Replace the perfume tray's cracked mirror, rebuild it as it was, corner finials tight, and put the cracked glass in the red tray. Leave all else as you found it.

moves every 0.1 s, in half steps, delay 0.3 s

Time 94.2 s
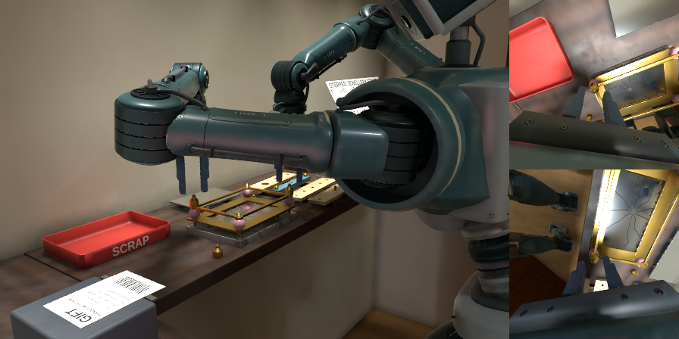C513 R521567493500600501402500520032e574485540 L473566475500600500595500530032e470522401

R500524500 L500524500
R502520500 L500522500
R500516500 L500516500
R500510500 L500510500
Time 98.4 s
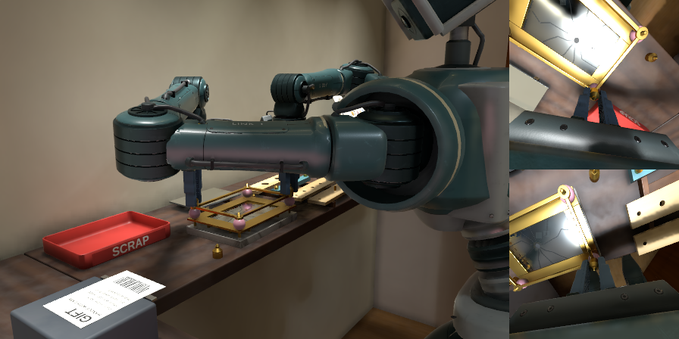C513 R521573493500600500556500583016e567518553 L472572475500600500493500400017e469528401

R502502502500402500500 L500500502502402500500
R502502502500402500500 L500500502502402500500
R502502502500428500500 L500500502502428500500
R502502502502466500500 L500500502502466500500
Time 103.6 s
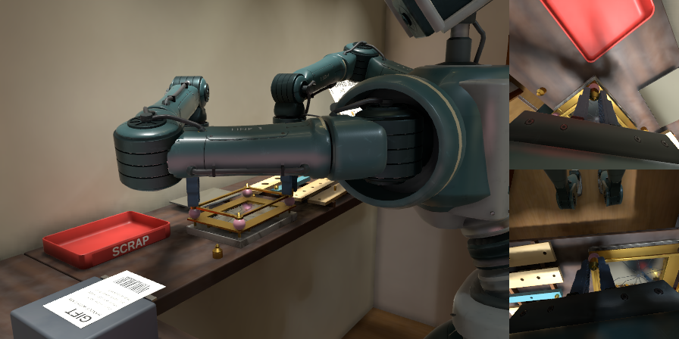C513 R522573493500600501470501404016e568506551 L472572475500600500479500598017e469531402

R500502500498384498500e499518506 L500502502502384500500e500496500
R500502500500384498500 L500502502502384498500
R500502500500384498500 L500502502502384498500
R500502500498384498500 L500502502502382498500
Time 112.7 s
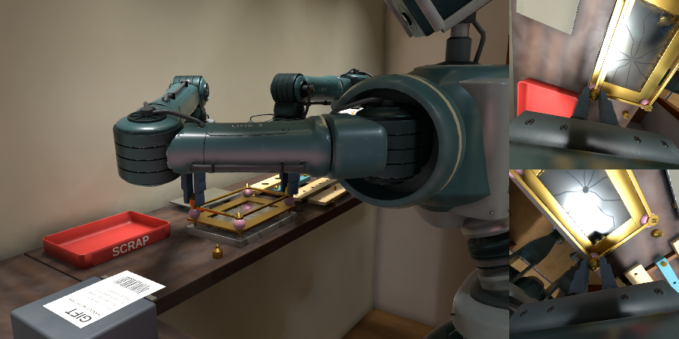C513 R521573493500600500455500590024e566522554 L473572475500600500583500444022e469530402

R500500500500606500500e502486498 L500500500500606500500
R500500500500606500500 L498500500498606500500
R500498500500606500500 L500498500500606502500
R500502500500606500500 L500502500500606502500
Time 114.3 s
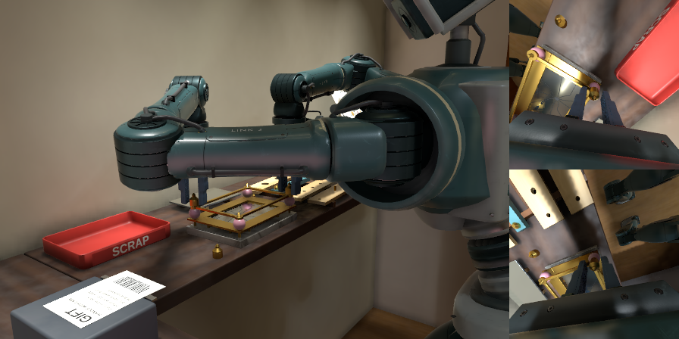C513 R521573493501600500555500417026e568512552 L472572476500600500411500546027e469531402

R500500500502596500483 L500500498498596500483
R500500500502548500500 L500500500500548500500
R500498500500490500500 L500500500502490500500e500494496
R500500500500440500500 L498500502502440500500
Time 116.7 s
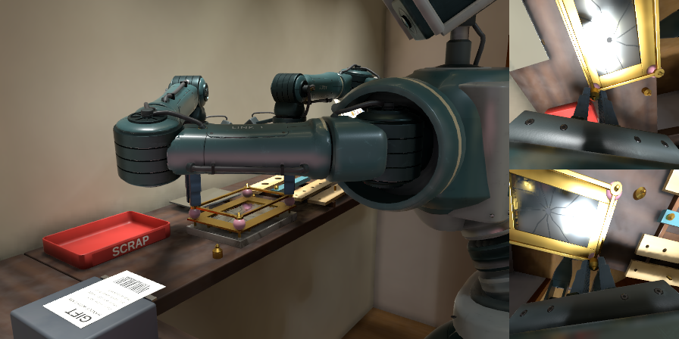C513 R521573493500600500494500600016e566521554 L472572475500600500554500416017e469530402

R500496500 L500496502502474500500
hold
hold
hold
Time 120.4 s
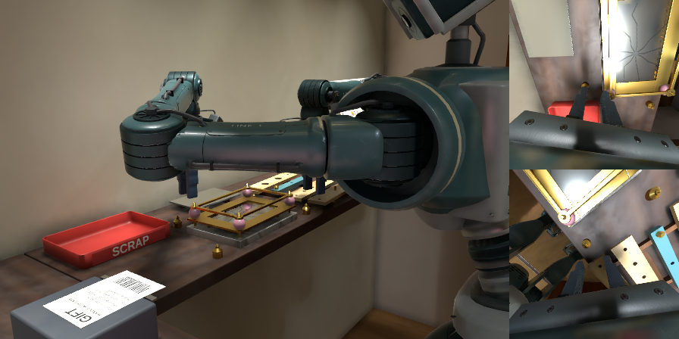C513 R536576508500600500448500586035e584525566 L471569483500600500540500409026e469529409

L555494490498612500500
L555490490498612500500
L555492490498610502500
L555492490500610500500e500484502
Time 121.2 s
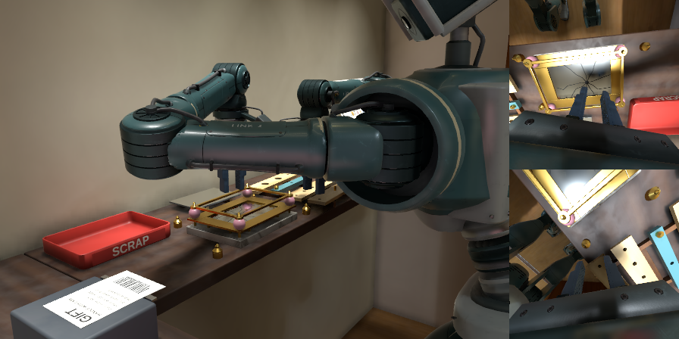C513 R536576508500600500448500586035e584525566 L494566478500600501407500463026e469527410

L543498491500590500500
L531510493500566500500
L518518496500538500500
L508514499500516500500
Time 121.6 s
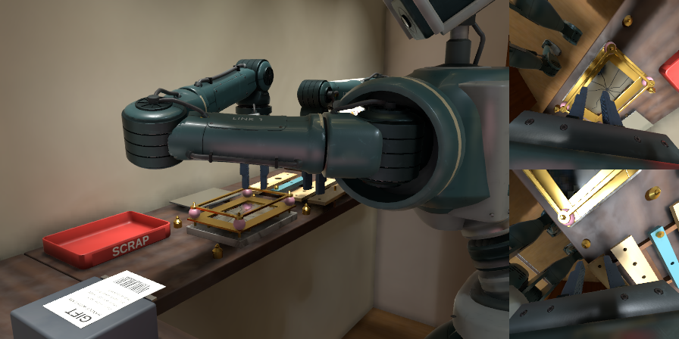C513 R536577508500600500448500586035e584526566 L505564476500600500408500538026e469527413

hold
hold
hold
hold
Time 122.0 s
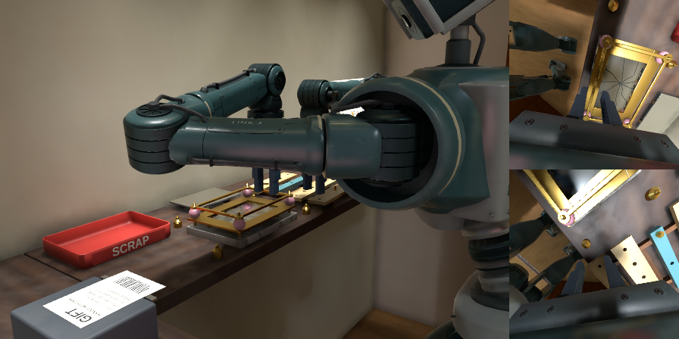C513 R536577508500600500448500586035e584526566 L509567476500600500420500560026e469528413

L500508500500500500500
L500518498500502500500
L500524498
L500524500
L500520500
L498516500
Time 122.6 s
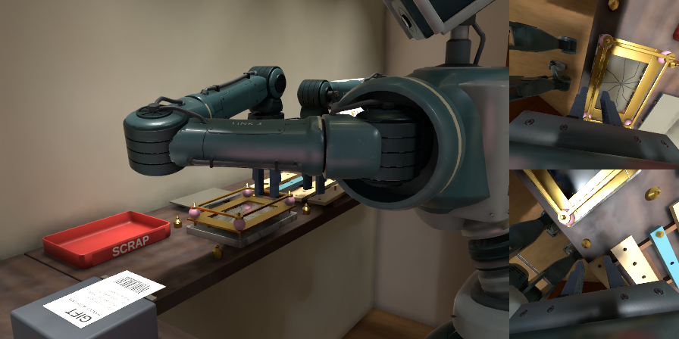C513 R536577508500600500448500586035e584526566 L508569475500600500420500560026e469530413

L500510500
L500504500
hold
L500500500500500500474
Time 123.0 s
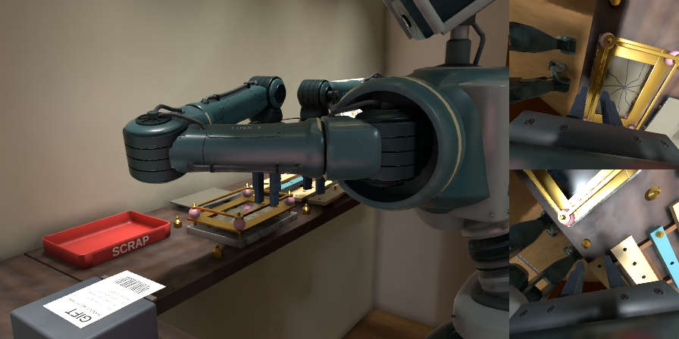C513 R536577508500600500448500586035e584526566 L508573475500600500420500560026e469532413

hold
hold
hold
hold
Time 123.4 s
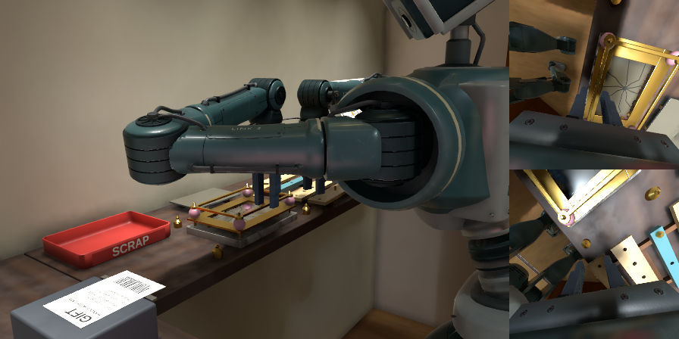C513 R536577508500600500448500586035e584526566 L508573475500600500420500560019e469532413

hold
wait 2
L502480498
L500460496
L490448483
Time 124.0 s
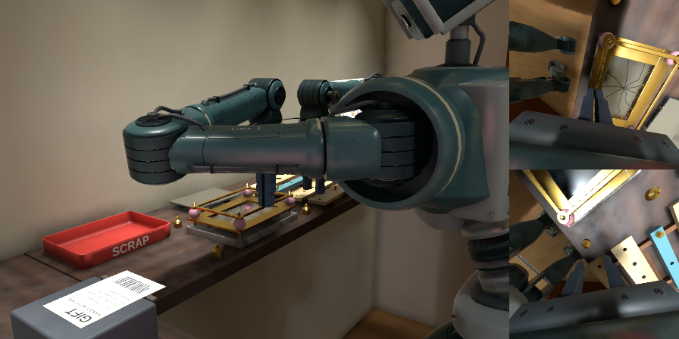C513 R536577508500600500448500586035e584526566 L508573476500600501420500560005e469532413

L476452462e498460450
L452474431e502464407
L432498409e509486382
L422512398496496502500
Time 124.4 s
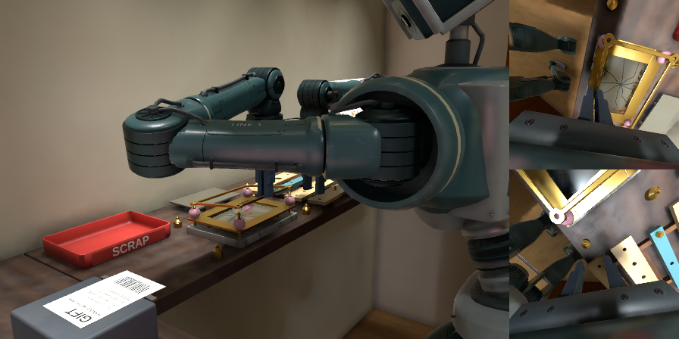C513 R536577508500600500448500586035e584526566 L507566474501600501421500561005e469527409

L420514396
L420512396
L420514398496496504500
L422514398
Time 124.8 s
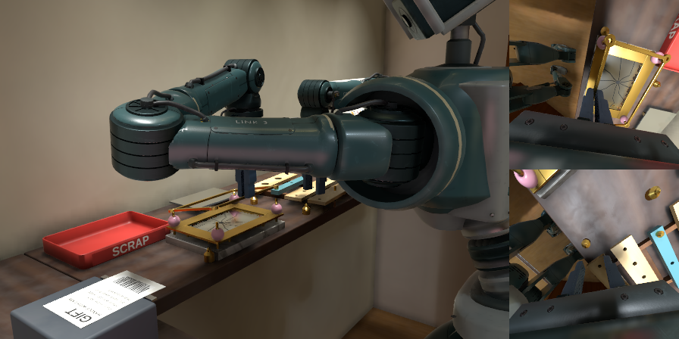C513 R536577508500600500448500586035e584526566 L495565457502600502422500562005e472527384

L431514407
L457508442
hold
hold
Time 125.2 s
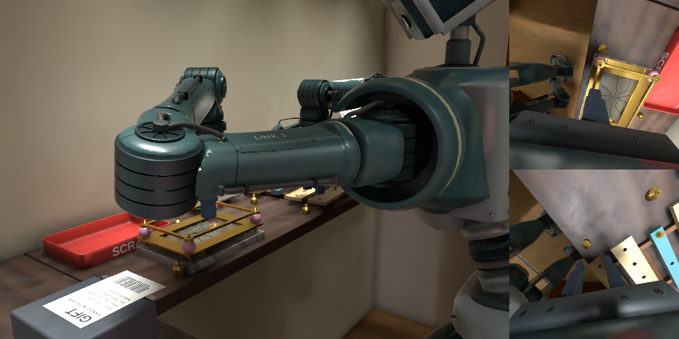C513 R536577508500600500448500586035e584526566 L480568437500600501421500561000e483530362

hold
hold
L484500502504500498540
L466500506506502495500
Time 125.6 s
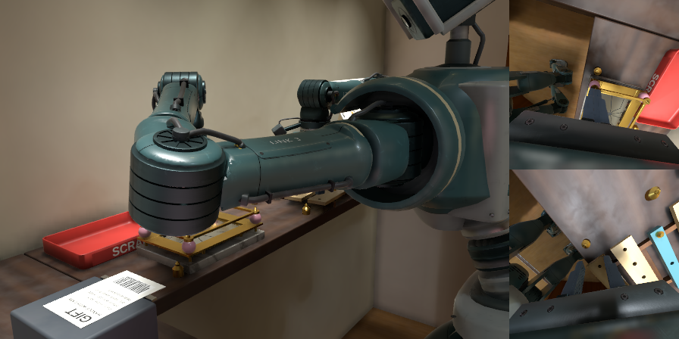C513 R536577508500600500448500586035e584526566 L476569432500600500421500561000e485530359

L445500508509502491500
L433504513513502489500
L437524511511502491500
L453546509510502495500
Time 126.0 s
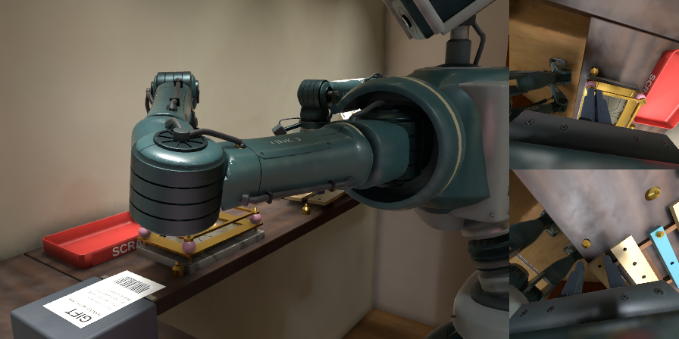C513 R536577508500600500448500586035e584526566 L472569433502600503421500562011e484530360

L476562505506502497500
L490566501
L498556500
L502540502
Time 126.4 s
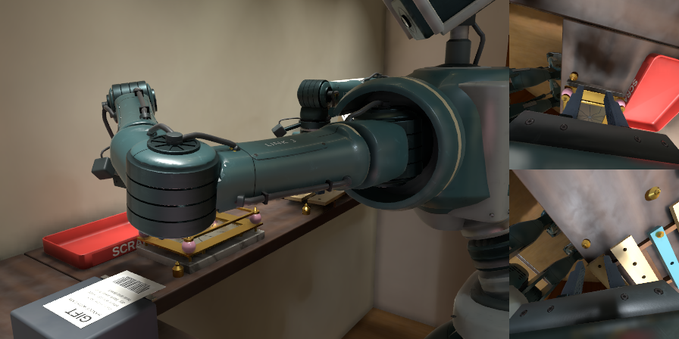C513 R536577508500600500448500586035e584526566 L460575435509599511422500563040e483532361

L509520507
L514506515
L519500526
L524500534
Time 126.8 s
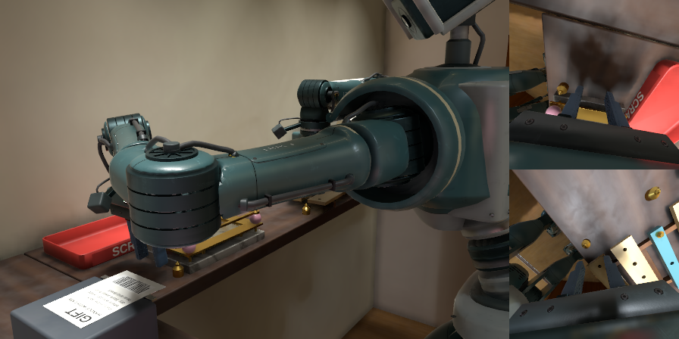C513 R536577508500600500448500586035e584526566 L460585435509599511422500563040e484534361

L535498546502498500500
L540498550
L540498550502498498500e481500530
L540498552e480496534
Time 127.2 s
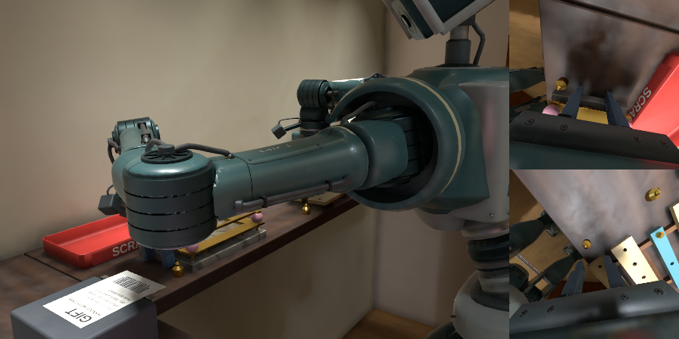C513 R536577508500600500448500586035e584526566 L463586440508599510422500563040e481535364

L540498552e480502538
L542498552502500498500e480506540
L540498552502498498500
L538498550
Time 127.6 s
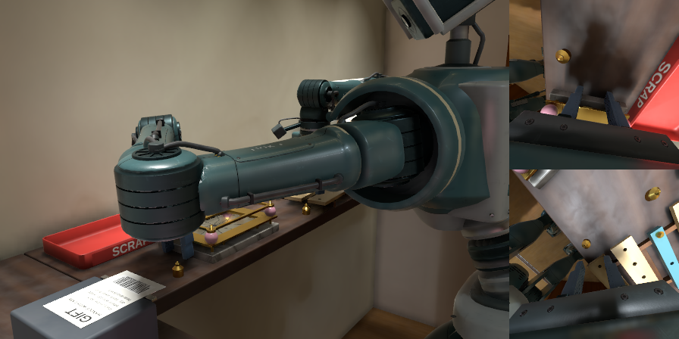C513 R536577508500600500448500586035e584526566 L470586449508599510421500561040e478535371

L535498544
L530498537504500500500
L516496518
L502490502
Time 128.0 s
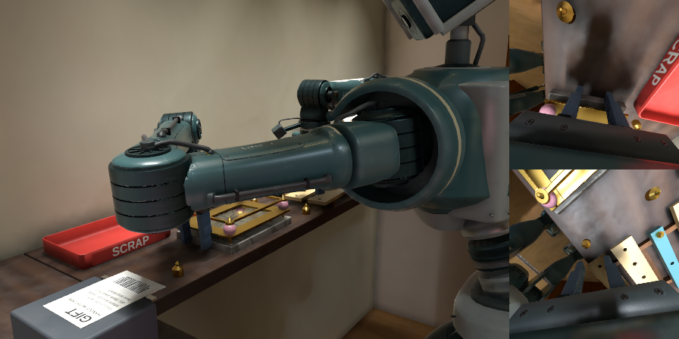C513 R536577508500600500448500586035e584526566 L477586458508599510420501560040e474536379

L495474494502500498500
L496458496
L500444500
L506438503500500500486
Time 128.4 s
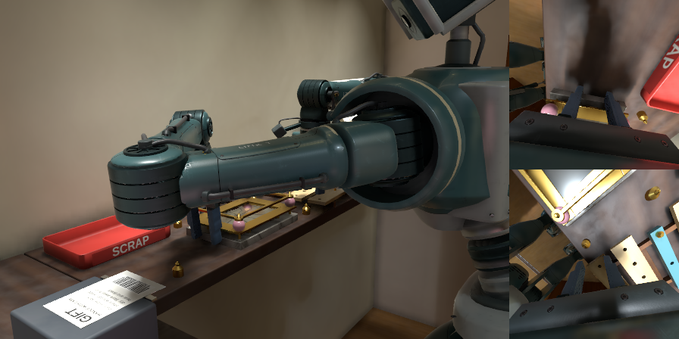C513 R536577508500600500448500586035e584526566 L479584461508599511420500560040e474536380

L530444515496500502500
Re500500500 L558454530492498505500e484474556
L581468541491500507500e480474577
L594474546491500507500e485472598
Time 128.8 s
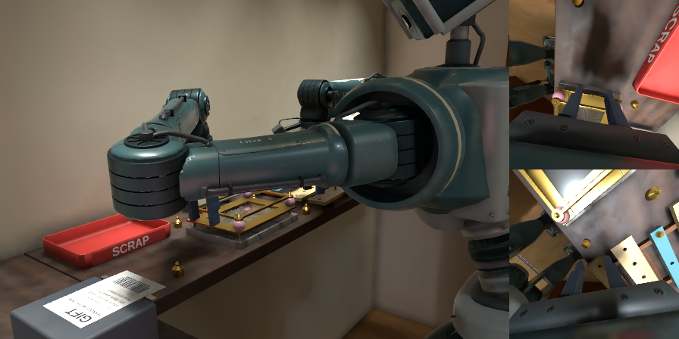C513 R536577508500600500448500586035e584526566 L480573461508599511420500560032e473532383

L594480546491500507500e489474604
L585486543490500505500e497476603
L562498531492500503500
L538514518
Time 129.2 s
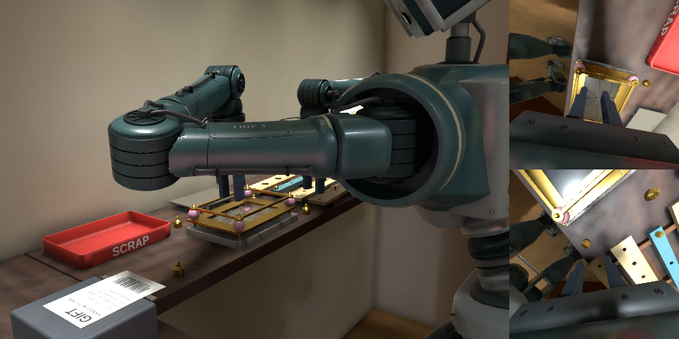C513 R536577508500600500448500586035e584526566 L497566469503600505420500560026e469527401

L515514506498500500500
L504506502
hold
hold
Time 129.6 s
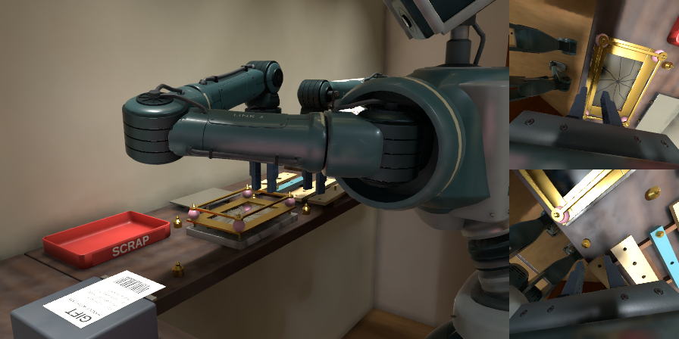C513 R536577508500600500448500586035e584526566 L508566475500600500420500560026e470525413

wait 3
L500510496
L499520490
L499526490500502500500
L499526494
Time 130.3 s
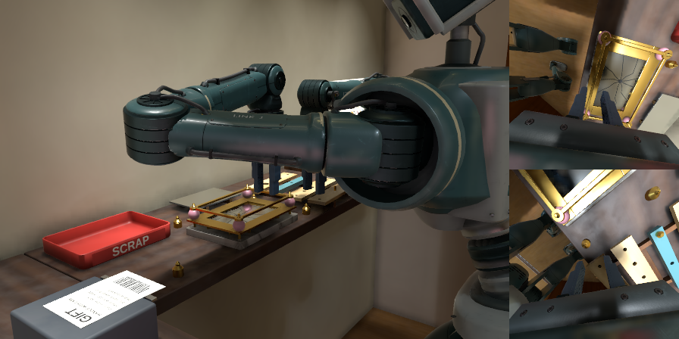C513 R536577508500600500448500586035e584526566 L508567475500600500420500560026e470525412

L500524498
L500520498
L500512500
hold
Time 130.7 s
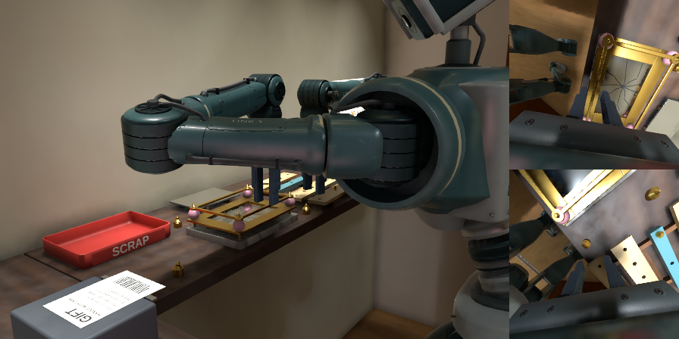C513 R536577508500600500448500586035e584526566 L508573474500600500420500560026e469528411

hold
L500500500500500500474
hold
hold
hold
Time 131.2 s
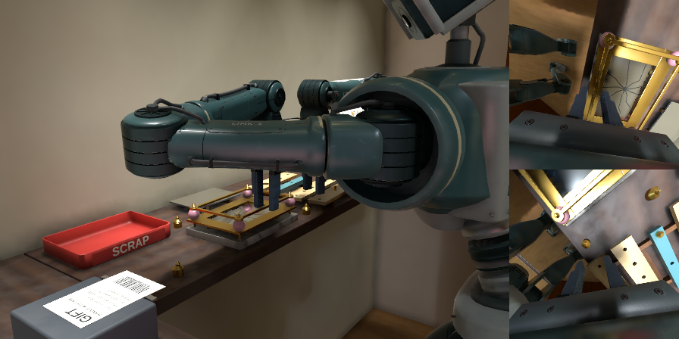C513 R536577508500600500448500586035e584526566 L508574474500600500420500560026e469529410

hold
hold
hold
hold
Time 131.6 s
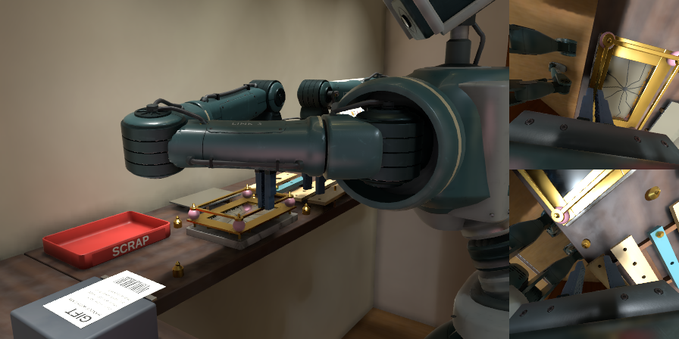C513 R536577508500600500448500586035e584526566 L508574474500600500420500560005e469529410

L500488500
L500474500
L500468500
L500470500
L500482500
hold
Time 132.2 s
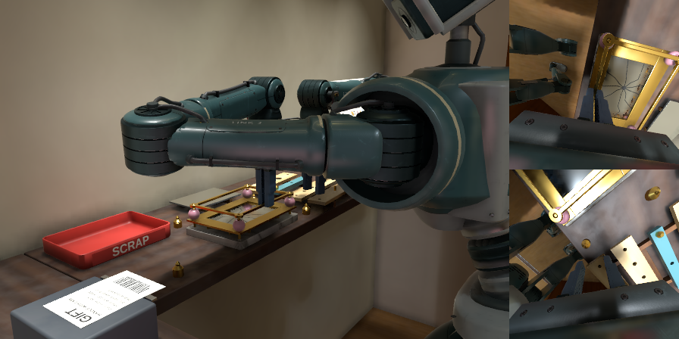C513 R536577508500600500448500586035e584526566 L508571474500600500420501560005e469527411

hold
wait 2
L486496485
L472496465
L453496441
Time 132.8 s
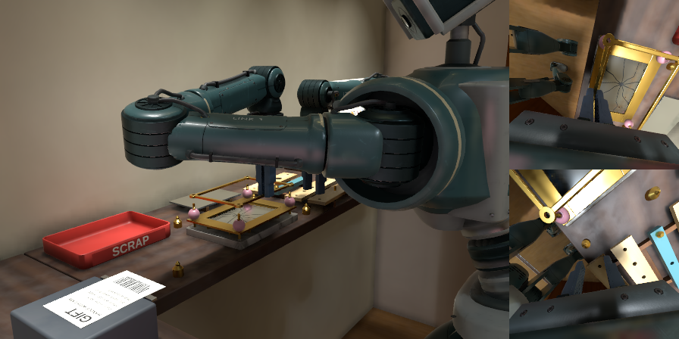C513 R536577508500600500448500586035e584526566 L508568474500600500420501560005e469526411

L440498426
L432500415
L428500409500500502500e529506376
L428500409e538504385
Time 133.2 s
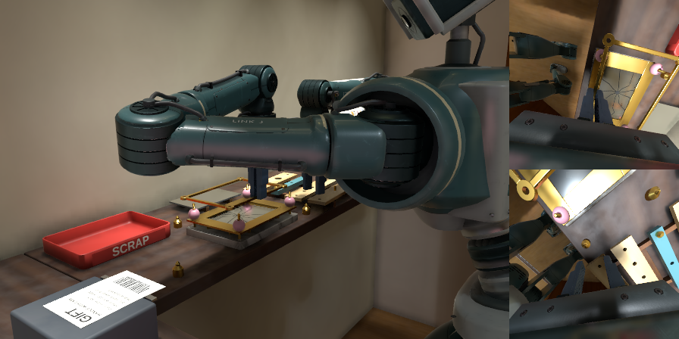C513 R536577508500600500448500586035e584526566 L501567465500600500420500560005e470527396

L428500411e545500394
L428500411
L428500409
L430500409
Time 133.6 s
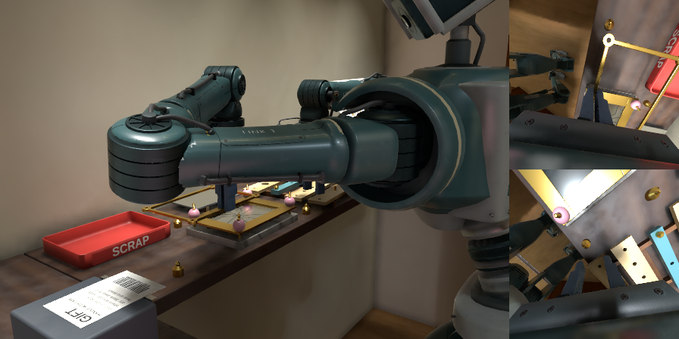C513 R536577508500600500448500586035e584526566 L487567447500600501420500561005e477529371

L428500409
L428498409
L428500409498502502500
L428504411
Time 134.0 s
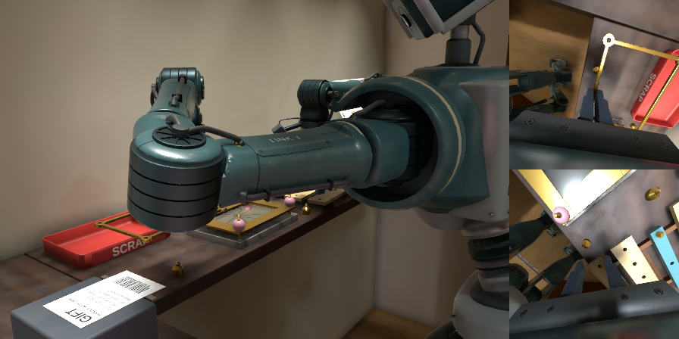C513 R536577508500600500448500586035e584526566 L472567428500600501420500560005e488530355

L433512419
L453538441
L474566469
L491578489
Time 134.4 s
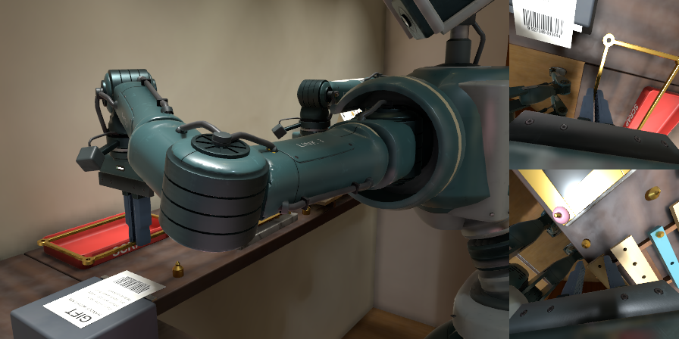C513 R536577508500600500448500586035e584526566 L457568409500600501421500561005e496530347

L498574498
L500554502500500500500
L500534502
L500516500
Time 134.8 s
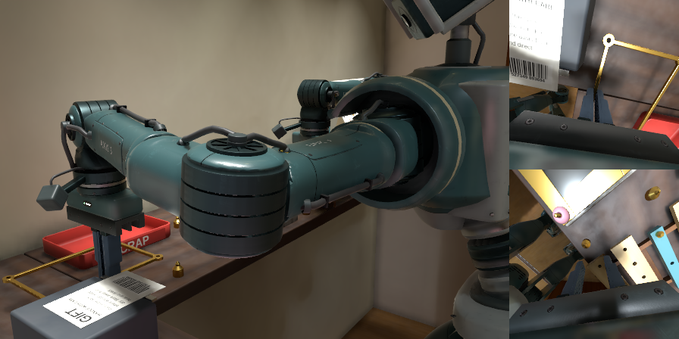C513 R536577508500600500448500586035e584526566 L452581403500600500421500561005e499530345

hold
hold
L500500500500500500521
hold
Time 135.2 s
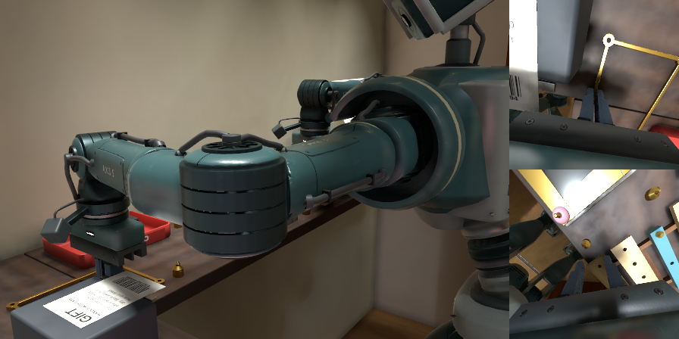C513 R536577508500600500448500586035e584526566 L452587403500600500421500561005e499530345

hold
hold
hold
hold
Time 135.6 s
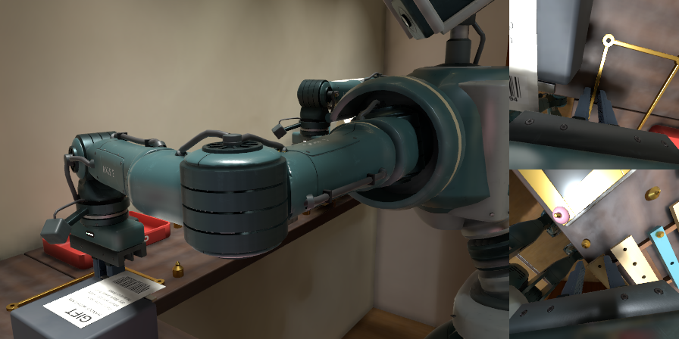C513 R536577508500600500448500586035e584526566 L452587403500600500421500561024e499530345

R490498501500502500500 L500488500
R472494501500506500500 L500468500
R448486500500510500500 L512454515500500500510
R424480500500516500500 L533454541
R406478502500518500500 L552462567
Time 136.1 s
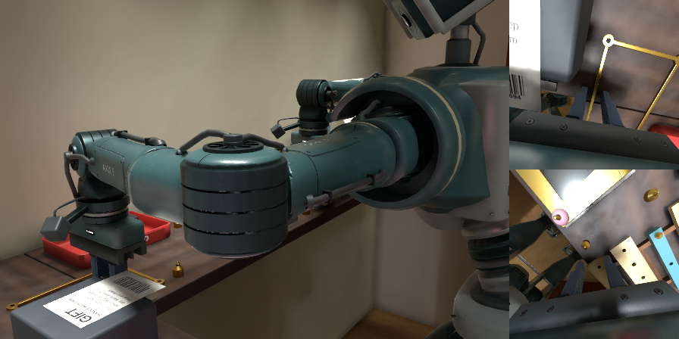C513 R534576508500600500450500586035e583525565 L452584403500600500421500561026e499530345

R400476503500520502500 L563472580
R398476501500520502500 L570478585
R404476503500520502500 L572482587
R424490502500516502500 L570482587
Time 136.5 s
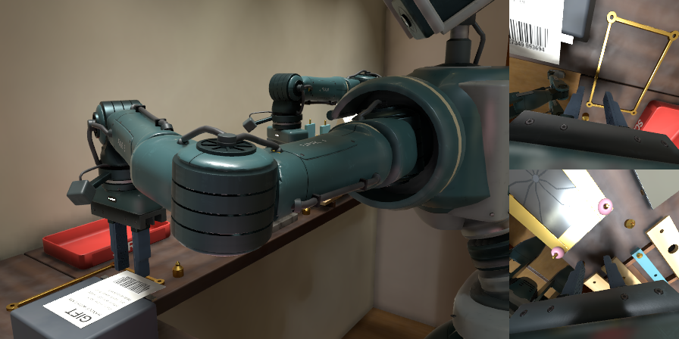C513 R516572508501600500461500592035e572523558 L461576415500600500421500561036e495530348

R450506502500510502500e479498478 L572480589e447492564
R474516501e487506487 L572478589502500500500
L572480587
L570482585
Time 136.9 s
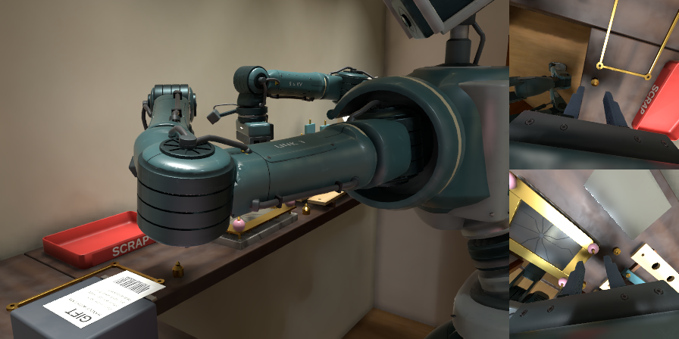C513 R500570509501600500472500596035e562522550 L476572433500600499421500561036e484531360

R500500500 L568482583
L554492567
L535508542502500498500e486494552
L516516520
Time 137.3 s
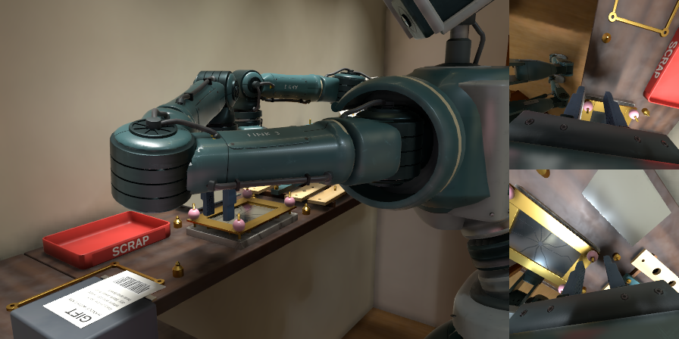C513 R499571509500600500472500596035e562522550 L490568451499600500421499561036e474529380

L507510507
hold
hold
hold
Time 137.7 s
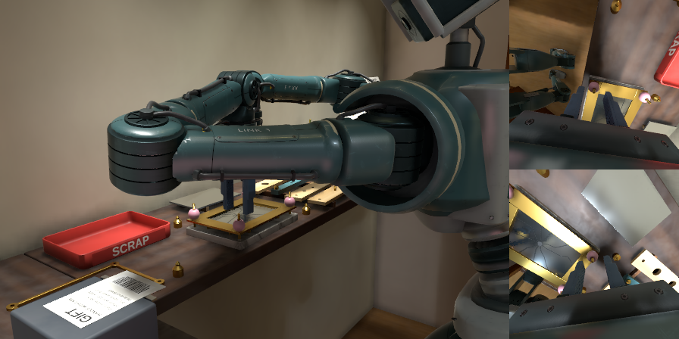C513 R499571509500600500472500596035e562523550 L495570456500600500421500561036e472528387

hold
R498512498 L500512500
R498522496 L500524498
R498530496 L500530498
R500528498 L500528498
R500526498 L500526500
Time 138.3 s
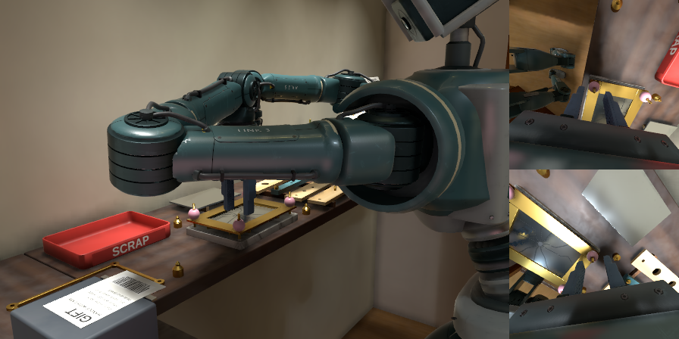C513 R498572508500600500472500596035e562524549 L495571456500600500421500561036e472529386

R500522500 L498522500
R500514500 L500514500
L500504500
hold
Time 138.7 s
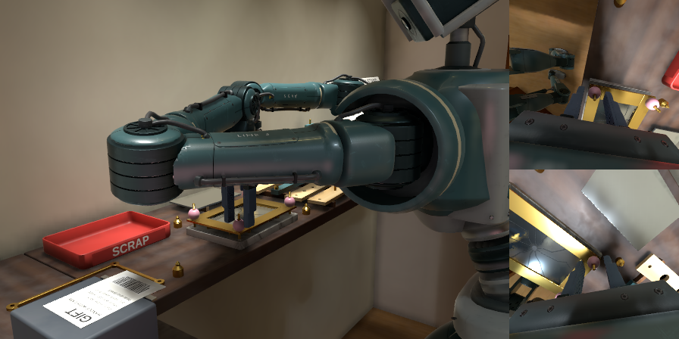C513 R498578508500600500472500596035e561527550 L495577456500600500421500561036e472532385

R500500500500502500464 L500500500500500500464
hold
L500500500
hold
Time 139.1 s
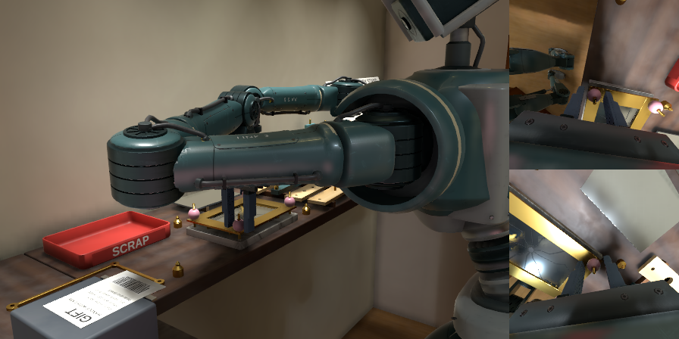C513 R498579508500600500472500596035e561527550 L495578456500600500421500561036e472532385

hold
hold
hold
hold
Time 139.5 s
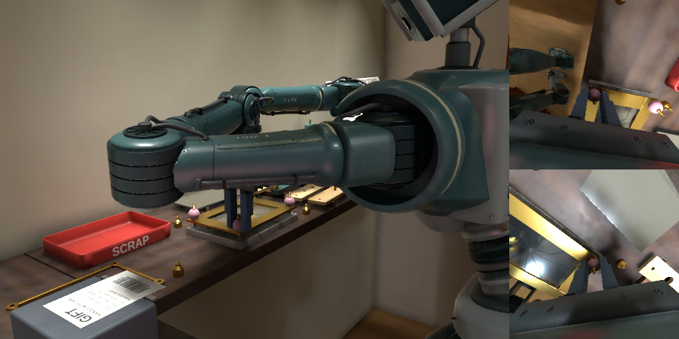C513 R498579508500600500472500596021e561527550 L495578456500600500421500561022e472532385

R500482500 L500480500
R500462500 L500458500
R500446500 L500442500
R504448502 L496444496
R521472512 L474470481500498500500
R543504525500502500500 L449504461498496500500
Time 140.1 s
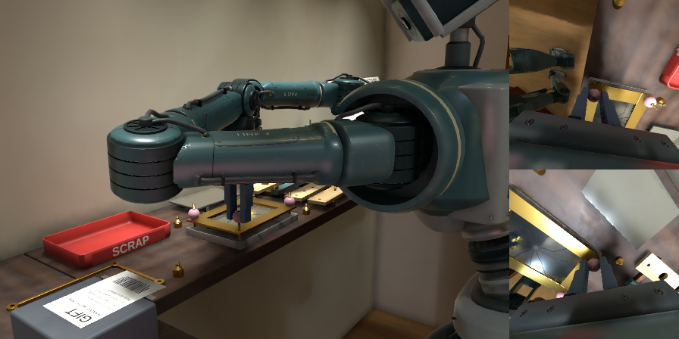C513 R498573508500600500473500596021e561524549 L495571456500600500421500561022e472529386

R558538534500506500500e550516549 L434538449498496500500
R560560536500506498500e551524547 L436560449500496500500
R543572523 L456574463
R519572512 L478574480500498502500
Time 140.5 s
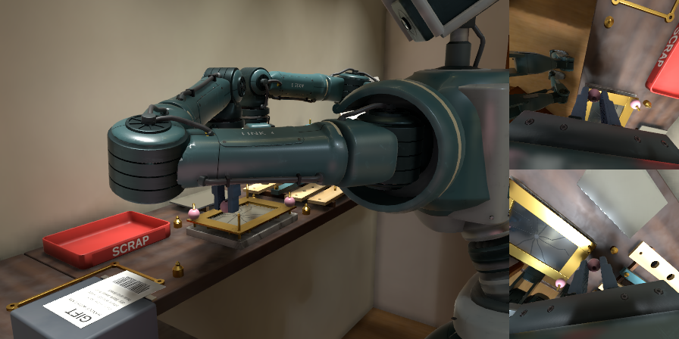C513 R506572512499600501474499597021e568524555 L487570450500600500420500560022e475530377

R504554504 L491558495
R502534502 L498538498
R500514500 L500518500
R500506500
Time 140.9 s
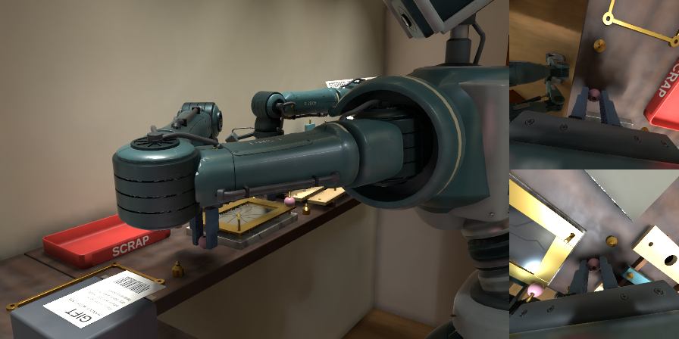C513 R512586516501600500476500597021e573530560 L480584445500600500419500558021e478534370

hold
hold
R500500500
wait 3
R500500500500500500514 L500502500500500500515
hold
